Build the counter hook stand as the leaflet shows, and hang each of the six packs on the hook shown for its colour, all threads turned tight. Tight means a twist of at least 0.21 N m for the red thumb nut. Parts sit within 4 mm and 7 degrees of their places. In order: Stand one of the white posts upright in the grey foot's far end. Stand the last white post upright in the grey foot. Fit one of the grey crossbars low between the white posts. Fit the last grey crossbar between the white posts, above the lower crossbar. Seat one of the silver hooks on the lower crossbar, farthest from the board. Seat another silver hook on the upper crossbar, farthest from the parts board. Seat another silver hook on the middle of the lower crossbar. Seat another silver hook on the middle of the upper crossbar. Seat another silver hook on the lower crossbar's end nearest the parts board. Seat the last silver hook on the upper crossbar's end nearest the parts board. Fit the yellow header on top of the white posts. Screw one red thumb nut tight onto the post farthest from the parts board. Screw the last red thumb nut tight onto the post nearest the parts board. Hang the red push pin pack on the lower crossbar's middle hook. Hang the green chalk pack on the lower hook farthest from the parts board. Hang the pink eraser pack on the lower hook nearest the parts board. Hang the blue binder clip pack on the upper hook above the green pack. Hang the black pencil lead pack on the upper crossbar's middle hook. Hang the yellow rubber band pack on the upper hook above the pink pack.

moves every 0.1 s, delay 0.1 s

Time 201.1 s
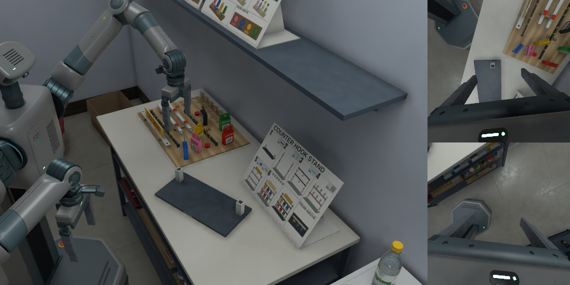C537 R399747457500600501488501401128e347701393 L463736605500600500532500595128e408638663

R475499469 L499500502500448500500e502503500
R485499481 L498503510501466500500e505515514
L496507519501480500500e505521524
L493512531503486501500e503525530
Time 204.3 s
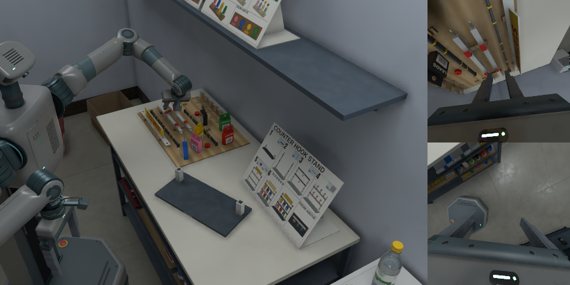C537 R393747449500600500488500401128e335703392 L443779701469577556407487466036e399694707

L491531529513487493500e500525503
L494529520509491494500e502523501
L496524512e501518501
L498515505502498498500
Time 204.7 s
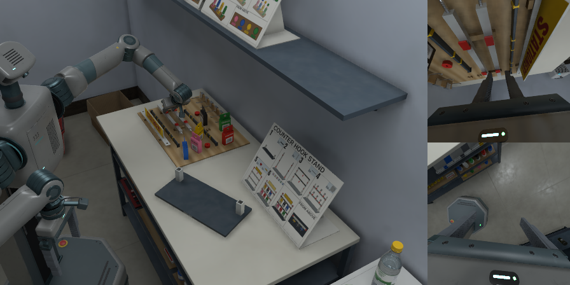C537 R393747449500600500488500401128e335704392 L440789709466571561412498452036e398702708

hold
hold
hold
L499499500
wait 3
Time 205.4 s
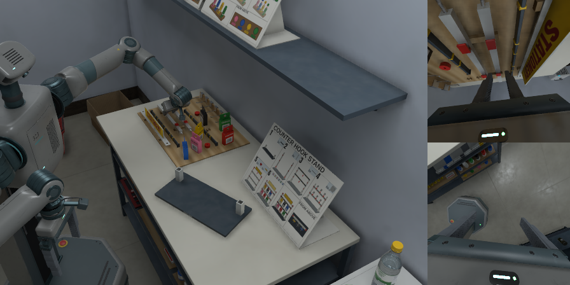C537 R393747449500600500488500401128e335703392 L440792710466571561413500451036e398705708

R498499499 L498498500
hold
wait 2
R499499500
hold
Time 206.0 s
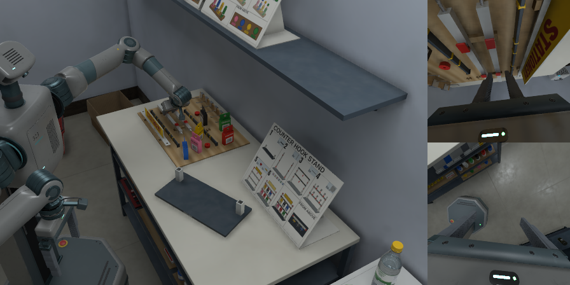C537 R393747448500600500488500401128e334703392 L440791710466571561413500451036e398705708

hold
L501504499
L503509499
L503516499
L503521499
L501521500
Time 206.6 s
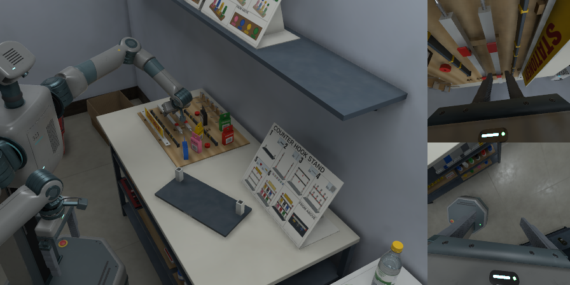C537 R393747448500600500488500401128e334703392 L441794710466571561413500451036e400705707

L500518500
L499511500
L499505500
hold
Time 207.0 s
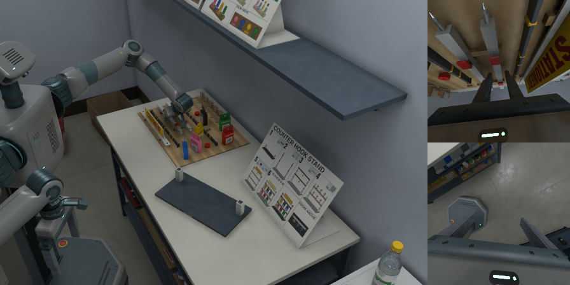C537 R393747448500600500488500401128e334703392 L441800710466571562413500451036e402708706

L499500500500501500464
hold
hold
hold
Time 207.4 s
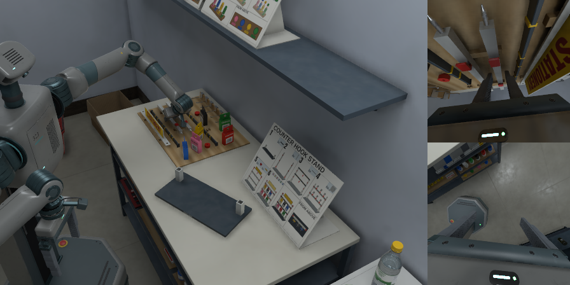C537 R393747448500600500488500401128e334703392 L441801710466571562412500452036e402708706

hold
hold
L499497500
L499490500
L500479499
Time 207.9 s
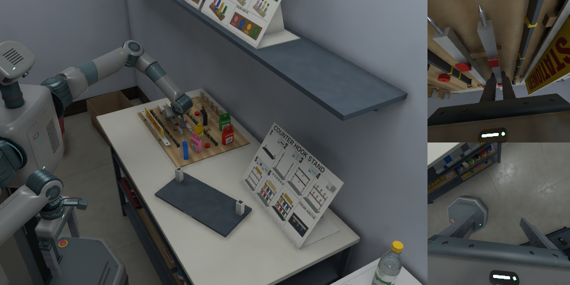C537 R393747448500600500488500401128e334703392 L441801710466571562412500452015e402708706

L503465493498503501500
L506456487497507504500
L509457480495512507500
L512464475494516510500
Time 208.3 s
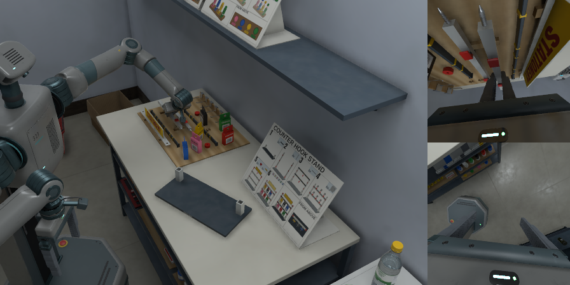C537 R393747448500600500488500401128e334703392 L442792708467572561411498455015e400705707

L514472472493519511500
L515477470492520511500
L515479469492521511500
L515481468492521512500
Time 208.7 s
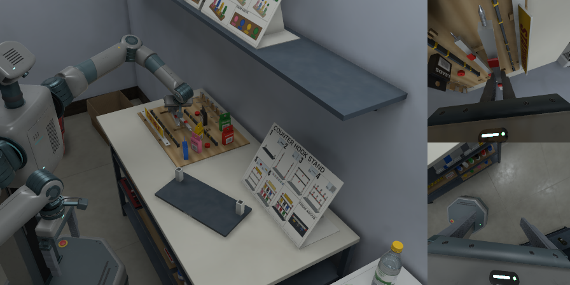C537 R393747448500600500488500401128e334703392 L447782700471573562405485474015e403701705

L515482467493521512500
L516483467493521511500
L516484467494521511500e520486481
L516484467494521511500
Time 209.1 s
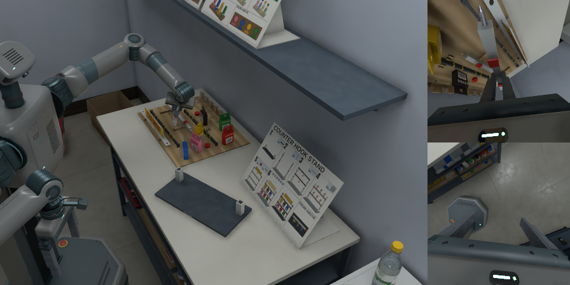C537 R393747448500600500488500401128e334703392 L452776689477575562404470500015e408698701

L517484467494521511500
L517485466494521511500
L517486466495521511500
L517486467496522511500
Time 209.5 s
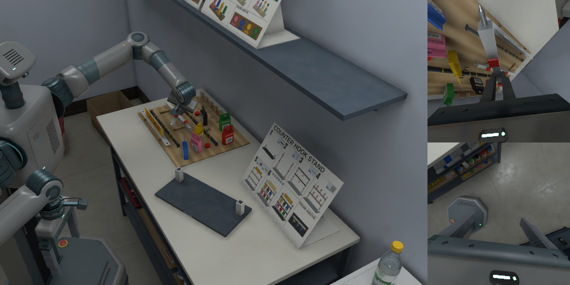C537 R393747448500600500488500401128e334704392 L458771678482577562412459525015e414693695

L517485467496522511500
L517486467496522511500
L517486466496522511500
L517486466497522511500
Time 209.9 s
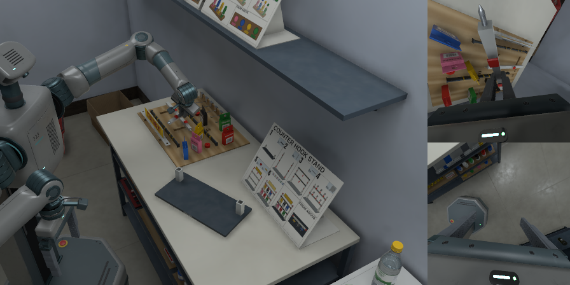C537 R393747448500600500488500401128e334704392 L464767667487578562427451547015e420690688

L517486466497522511500e518483471
L517486467498522511500e517477468
L517486467498522511500e516478468
L517486466498522511500e515483470
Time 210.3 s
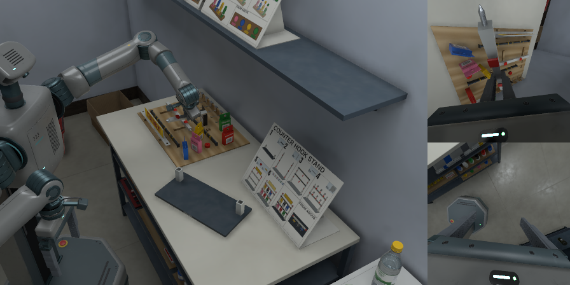C537 R393747448500600500488500401128e334704392 L470763655493579562449444565015e426685679

L517487466498522511500e515488470
L517487467499522511500
L517487467499523510500
L517487466500523510500
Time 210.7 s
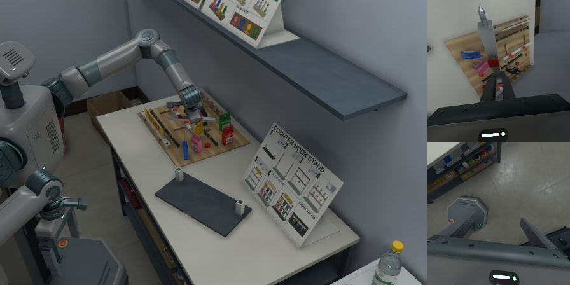C537 R393747448500600500488500401128e334704392 L477758643499579561478440577015e431679667

L517487466500522510500
L517487466501522511500
L517488467501522511500
L517488467501523511500
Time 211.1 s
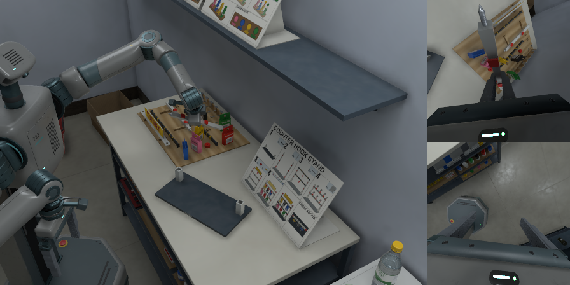C537 R393747448500600500488500401128e334704392 L483754631505579561506439579015e435677658

L517488467501523510500
L518488466502522510500
L518488466502522510500
L518489466503522511500
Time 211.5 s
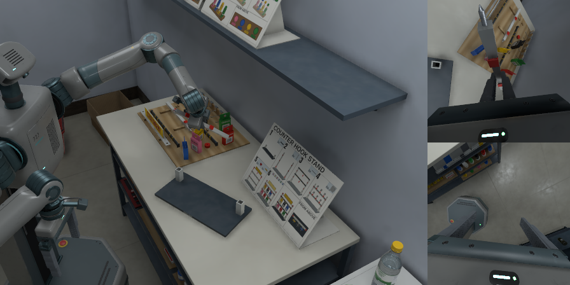C537 R393747448500600500488500401128e334704392 L488751621510579560530440574015e438676651

L517489466503522511500
L517489467504523510500
L517489467504523510500
L517489466504522510500
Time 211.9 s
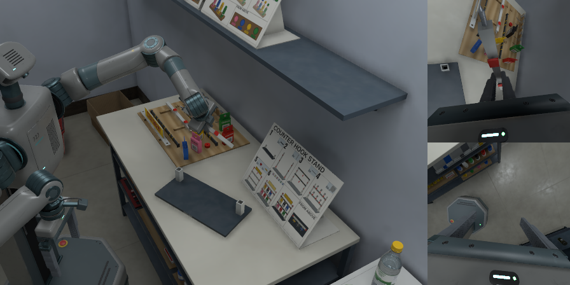C537 R393747448500600500488500401128e334704392 L494747610515579560555443561015e440675640

L517490466504522510500
L517490466505522510500
L517491466505522510500
L517491466506522510500
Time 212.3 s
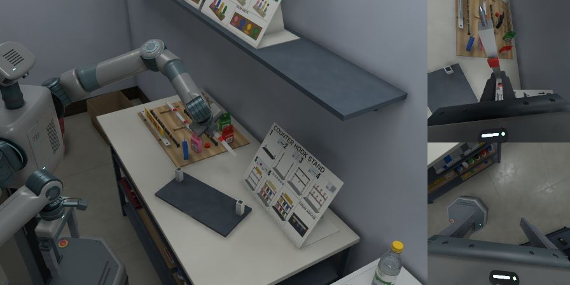C537 R393747448500600500488500401128e334704392 L500744598520578559575449542015e442674629

L518491466506522510500
L518492465506522509500
L518492465506522509500
L517493465507522510500
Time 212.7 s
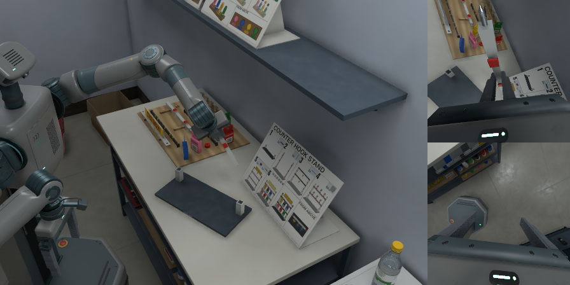C537 R393747448500600500488500401128e334704392 L507742587526577559588457518015e443675617

L517494465508522510500
L517495465508522510500
L517496465508522509500
L517497465508521509500
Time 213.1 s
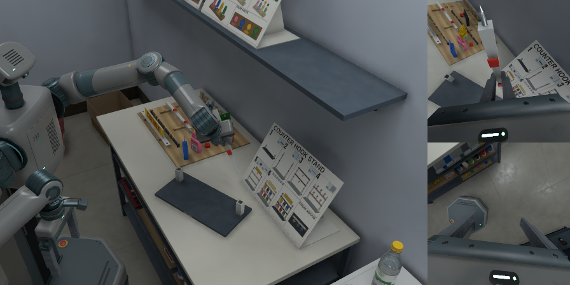C537 R393747448500600500488500401128e334704392 L514740573532575558594469488015e442677601

L517498466509521509500
L517500465509521509500
L516503465510521509500
L516506466510521509500
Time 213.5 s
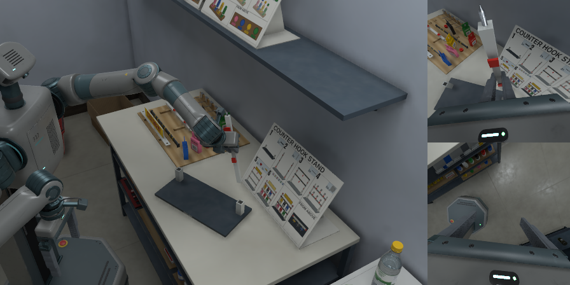C537 R393747448500600500488500401128e334704392 L520740561537573557591483464015e440682587

L515512466510520508500
L515518469509518508500
L511520477507513505500
L506519486504508503500
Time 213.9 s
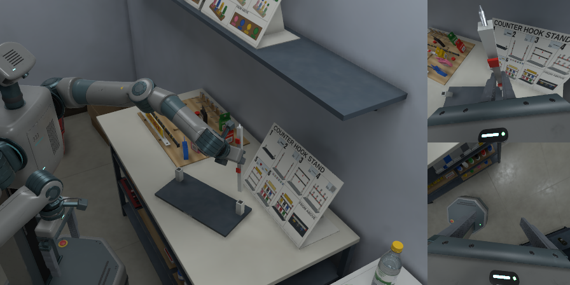C537 R393747448500600500488500401128e335703392 L525745550541571556582497443015e437693571

L502513494
hold
L498501502
hold
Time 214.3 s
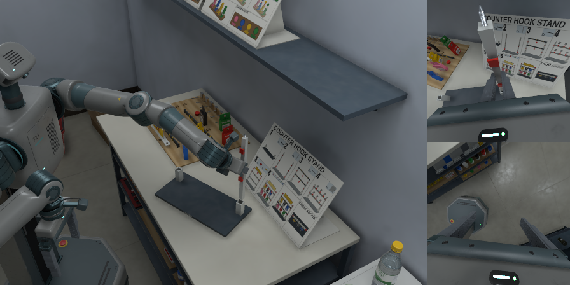C537 R393747448500600500488500401128e335703392 L527749547543571556580500439015e436696568

hold
hold
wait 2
L497498504
hold
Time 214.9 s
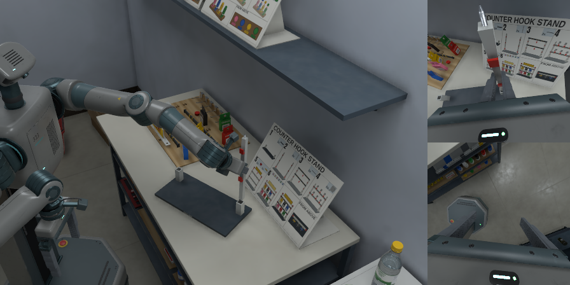C537 R393747448500600500488500401128e335703392 L527749547543571556580500439015e436696568

hold
L497499503
L497499502
hold
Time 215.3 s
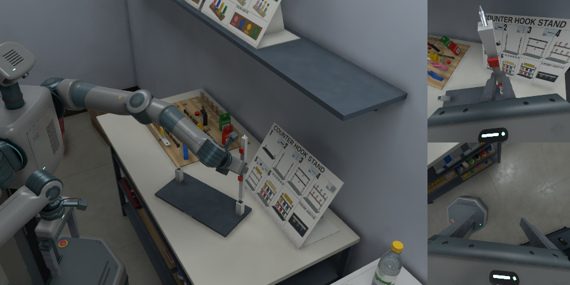C537 R393747448500600500488500401128e335703392 L526749548543571556580500439015e436695570

hold
L497500500
L496501497501500499500
L494502495
L494502495
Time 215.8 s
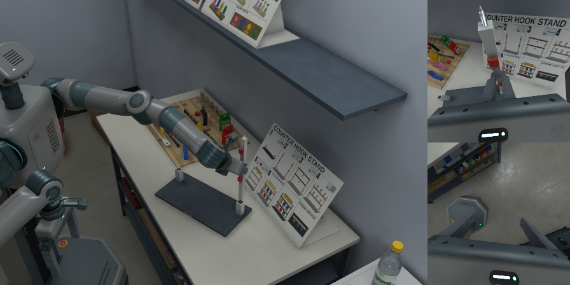C537 R393747448500600500488500401128e335703392 L526750546543570556580500439015e436696569

L495501497501499499500
L496501500
L497504501
L498509502
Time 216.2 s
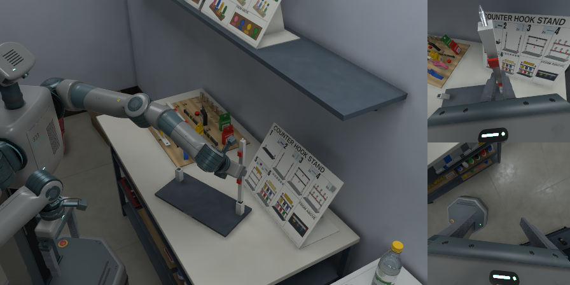C537 R393747448500600500488500401128e335703392 L525751545543570557580500440015e435697567

L498516502
L498522502
L498528501
L498532502
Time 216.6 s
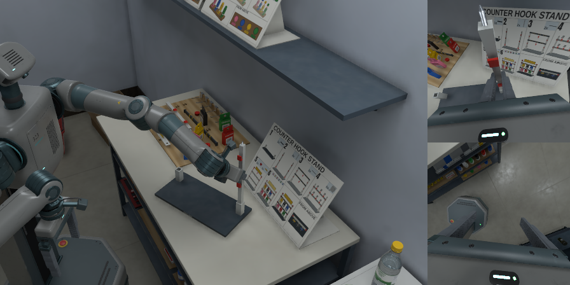C537 R392747448500600500488500401128e335703392 L525757545543569558580500440015e435700567

L497531502
L497528502
L497520502
hold
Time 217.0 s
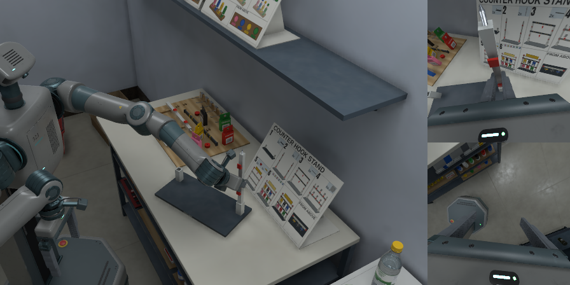C537 R392747448500600500488500401128e335703392 L525766545544570557580499440015e436705567

L497504501
hold
hold
hold
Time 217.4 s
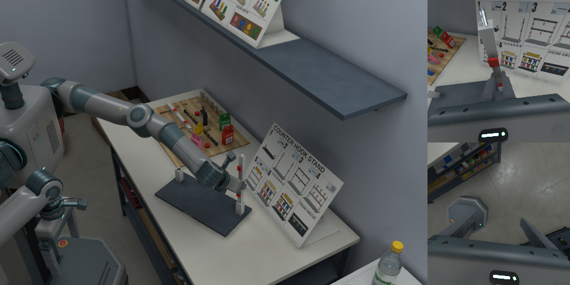C537 R392747448500600500488500401128e335703392 L525768545543570557580500440015e435707566

L497500501
L497500501500500500525
hold
hold
hold
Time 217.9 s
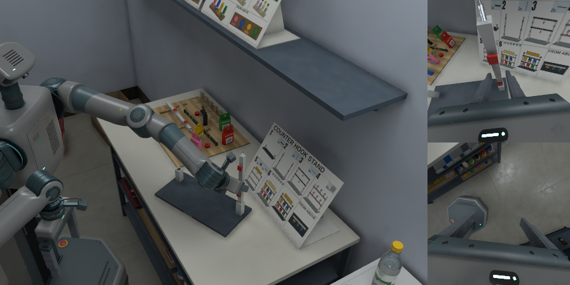C537 R393747448500600500488500401128e335704392 L525768545543570557580500440040e435707566

L497497502
L493495496
L486492488
L474486477499499500500
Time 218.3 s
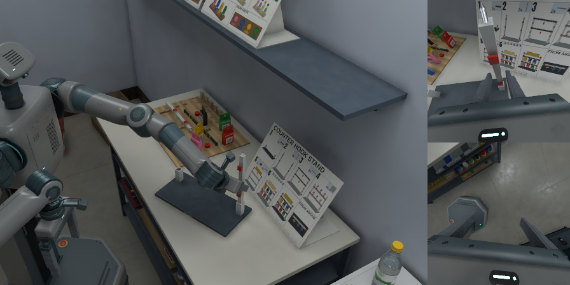C537 R393747448500600500488500401128e335703392 L524767543543570557580500440040e435706565

L463481473498497499500
L456481485495491496500
L454485503493486493500
L458489520491481491500
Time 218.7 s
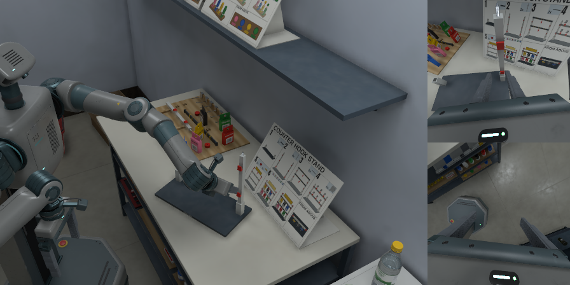C537 R392747448500600500488500401128e335703392 L513762536542570557583496444040e435700565

L463493529490479490500
L467495533489479490500
R499499501 L470497536490478490500
L473497537490478490500
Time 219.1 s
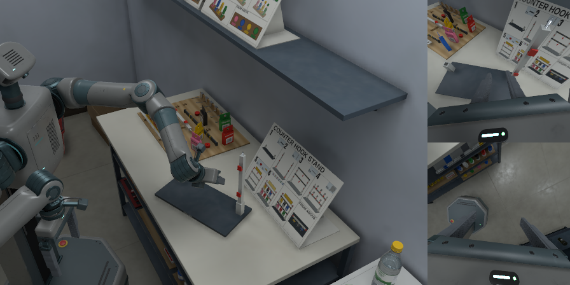C537 R393747448500600500488500401128e335703392 L501760545538572558591480465040e440691579

L475498539490478490500e508484535
L477498540491478490500e505482534
L478499541491478490500
L479500541492477490500
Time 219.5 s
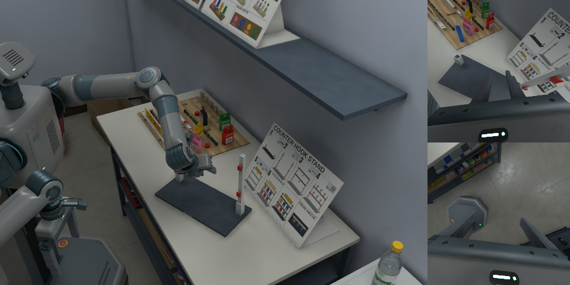C537 R393747448500600500488500401128e335703392 L493760557533574559593466490040e443684592

L480500541492477490500
L481501541492477490500
L482500542493478490500e501489533
L483500542494478490500e497482530
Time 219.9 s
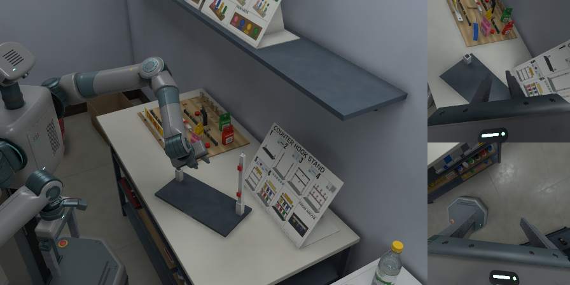C537 R393747448500600500488500401128e335704392 L487760570527576559588455517040e444681605

L484500542494478490500e496482529
L485501542494477490500e498491532
L485502542494477490500e498495535
L486502543495477489500
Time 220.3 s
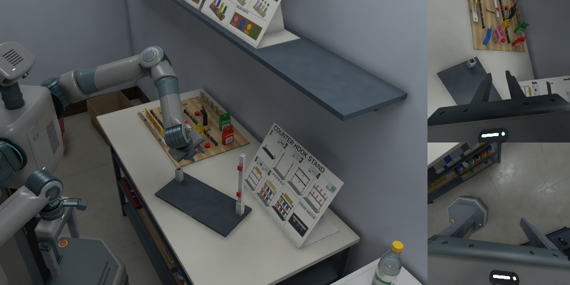C537 R392747448500600500488500401128e334704392 L482760584521577560574447541040e443675616

L487502543496478489500
L487501543496478489500
L487502543496478489500
L488502543496477489500
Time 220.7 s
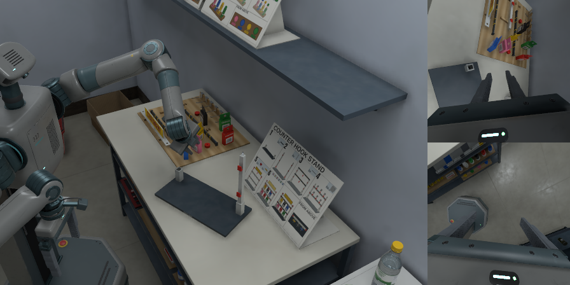C537 R393747448500600500488500401128e334704392 L478761598516578561554442561040e442674629

L489502543497477489500
L489502543498477489500
L490502543498478489500
L490503542498478489500
